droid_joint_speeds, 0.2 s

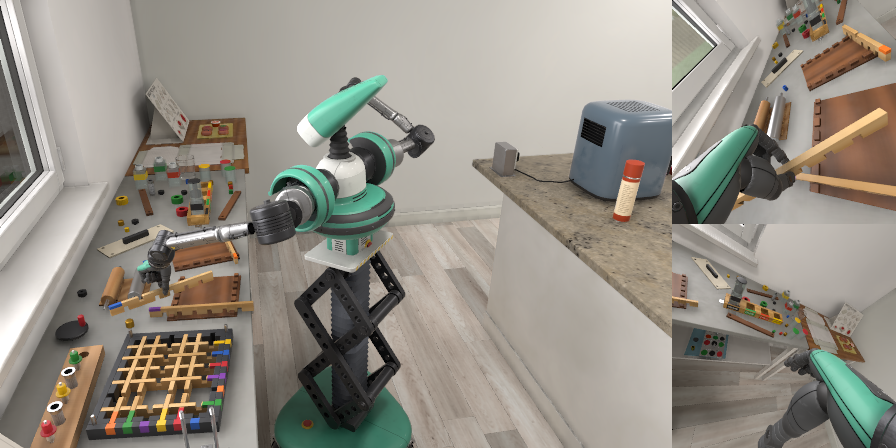R joints 108 106 -65 123 -77 88 -169, 319 -398 332, 1 1 -100, 99 17 1, 96, tips 15 -12 123, 21 106 124, 4 106 125, -13 107 122, -28 104 102. L joints 63 124 -80 112 127 -41 -46, 295 527 101, -1 0 -100, -95 31 0, 0, tips 15 -37 124, 17 -58 126, 7 -45 62, -10 -42 56, -22 -41 51. Torso joints 342. Base. Camera -834 1365 962, 48 -76 -44, -85 -53 -1

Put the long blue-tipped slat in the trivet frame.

[0.04, 0.08, 0.03, 0.05, 0.05, 0.02, -0.02, 0.00, 0.000, 0.000, 0.000, 0.000, 0.000, 0.000, 0.000, 0.000, 0.000, 0.000, 0.000, 0.000, 0.000, 0.000, 0.000, 0.04, 0.08, -0.04, 0.05, 0.04, 0.00, -0.06, 0.99, 0.000, 0.000, 0.000, 0.000, 0.000, 0.000, 0.000, 0.000, 0.000, 0.000, 0.000, 0.000, 0.000, 0.000, 0.000, 0.000, -0.047, -0.005, 0.15]
